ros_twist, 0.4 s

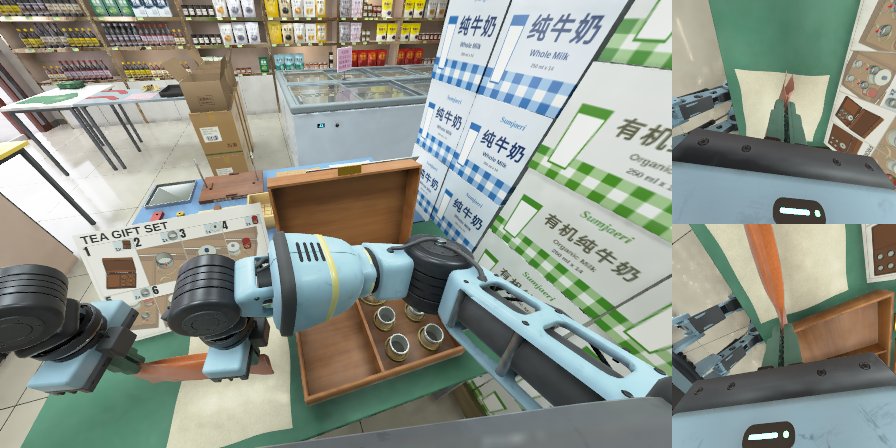R 316 128 186, 0 1 -100, 100 -2 0, 3. L 322 333 187, 0 0 -100, 100 -2 0, 3. Base. Head -6 42. Camera 164 -8 632, 74 -7 -67, -10 -100 0

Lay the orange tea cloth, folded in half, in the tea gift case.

right_twist: {linear: {x: -0.017, y: -0.036, z: 0.000}, angular: {x: 0.00, y: 0.00, z: -0.45}}
right_gripper: {position: 0.004}
left_twist: {linear: {x: 0.073, y: -0.050, z: 0.000}, angular: {x: 0.00, y: 0.00, z: -0.45}}
left_gripper: {position: 0.004}
cmd_vel: {linear: {x: 0.000, y: -0.001}, angular: {z: 0.000}}
head: {pan: 0.00, tilt: 0.00}
